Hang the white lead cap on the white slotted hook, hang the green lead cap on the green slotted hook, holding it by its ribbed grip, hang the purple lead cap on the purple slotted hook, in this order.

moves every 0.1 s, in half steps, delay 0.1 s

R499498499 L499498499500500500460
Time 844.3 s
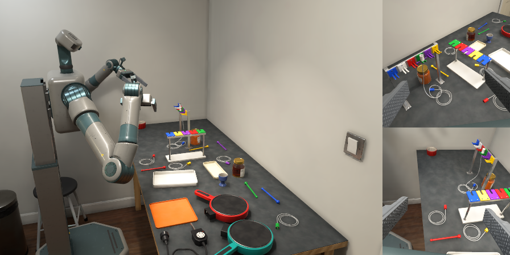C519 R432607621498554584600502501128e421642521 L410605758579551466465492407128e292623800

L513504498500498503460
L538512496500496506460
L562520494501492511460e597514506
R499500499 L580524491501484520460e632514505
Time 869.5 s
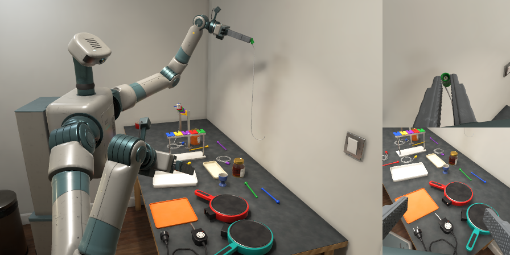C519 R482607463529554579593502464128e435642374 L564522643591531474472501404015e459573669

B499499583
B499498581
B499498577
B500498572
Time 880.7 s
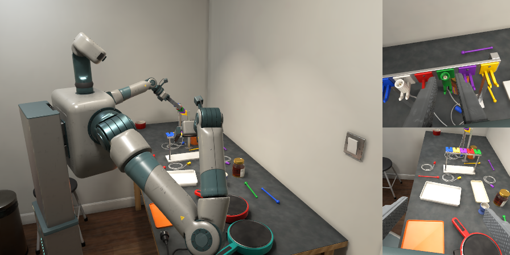C519 R497607522483554582598502519128e505642422 L475642756571567522529500404032e367611682

L491490495
L480478493
L462460488
L447446482
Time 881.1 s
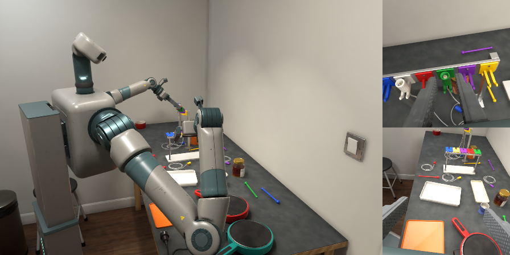C519 R497607522483554582598502519128e505642422 L473641756571567522529500404032e364610683

L425444476
L405454469
L395472468
L398490468
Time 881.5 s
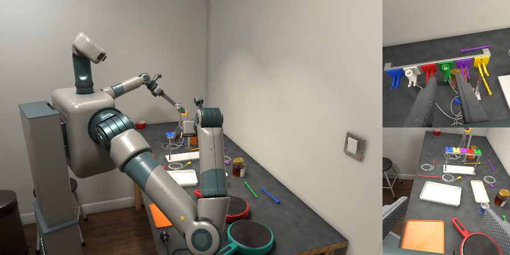C519 R497607522483554582598502519128e505642422 L461632752571567522530501405032e348607682

L422500473
L454504483
hold
hold
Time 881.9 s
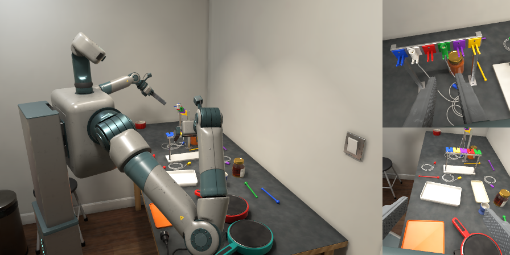C519 R497607522483554582598502519128e505642422 L449632748571567522530500404032e337605680

L500498497
hold
hold
B501498492
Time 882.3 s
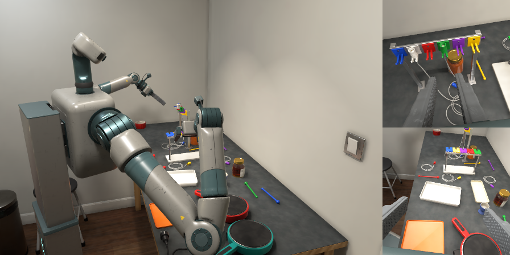C519 R497607522483554582598502519128e505642422 L449632748571567522529500404032e337605680

B503495479
B506492463
B508489450
B509486438
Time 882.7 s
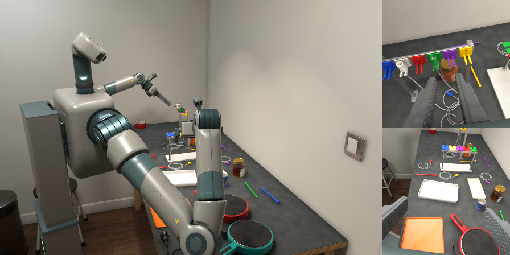C519 R499607513489554583599502512128e499642410 L468632742572567516522500402032e356605683

B509484431
B510483427
B510483426
B510484428
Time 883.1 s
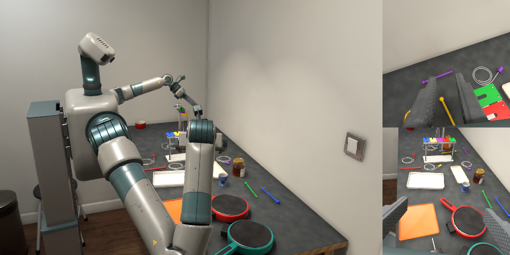C519 R503607486506554584600502491128e481642385 L519632717574567501502500400032e398605682

B509485435
B508487445
B506490458
B504494472
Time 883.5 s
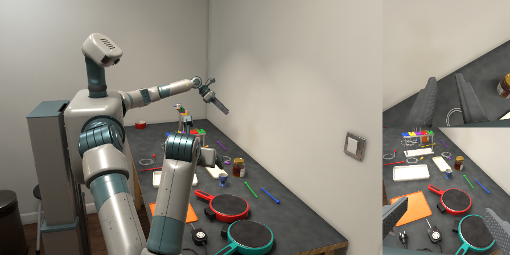C519 R502607462521554582596502474128e463642368 L558632686573567488484500401032e430605675

L495498503500500500500
hold
hold
hold
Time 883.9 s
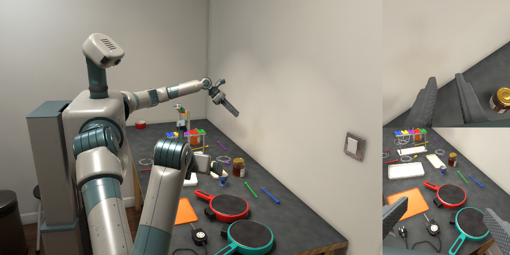C519 R501607458524554581596502471128e461642366 L564632680572568486481500402032e434605673

hold
hold
hold
hold
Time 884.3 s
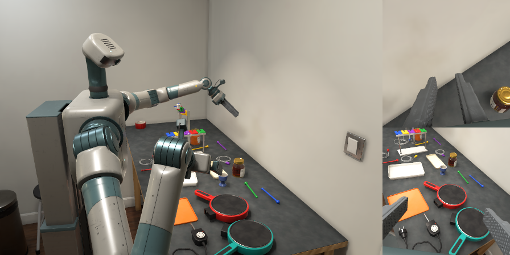C519 R501607458524554581596502471128e461642366 L565632680572568486481500402032e434605673

hold
L494526492504502504500
L489552485509504511500
L487576478518510522500
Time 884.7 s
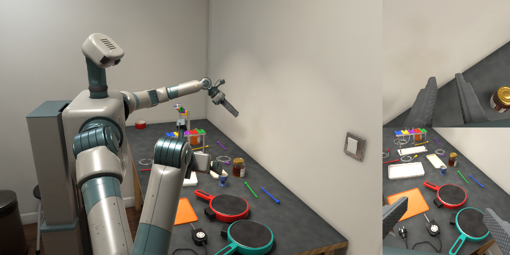C519 R501607459524554581596502471128e461642366 L564633681572568486481501402032e434605673

L486582477526514531500
L484588473531520541500
L483594471533524548500
L481596470533526550500
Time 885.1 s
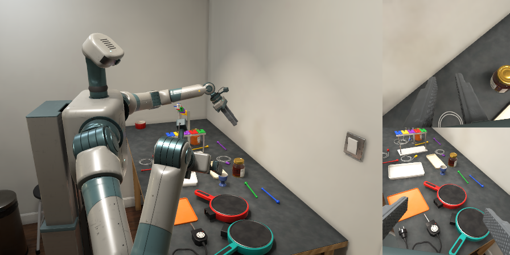C519 R501607459524554581596502471128e461642366 L562649676557582491471510405032e442608671

L481596470531528552500
L480598471530528553500
L481598473527530554500
L482598476524530554500
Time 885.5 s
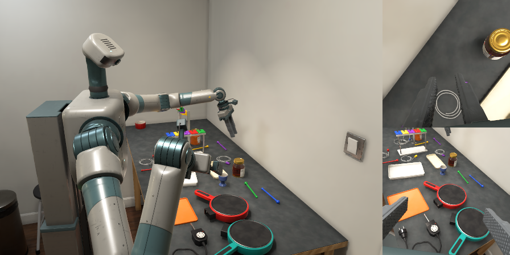C519 R501607458524554581596502471128e461642366 L559666671529596500452515414032e457611664

L483594477520530553500
L482590484517528550500
L485584490514524545500
L486576495510518533500
